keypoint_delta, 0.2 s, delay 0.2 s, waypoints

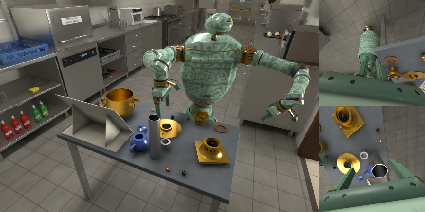R 22 477 747, 8 100 -3, -38 0 -93, 102. L 630 642 915, -24 86 45, -88 1 -48, 21. Base. Camera 788, 0 52 85, 100 0 0

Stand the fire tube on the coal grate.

R470503496481501507486502506 L500500500505500502497500497 B500500500
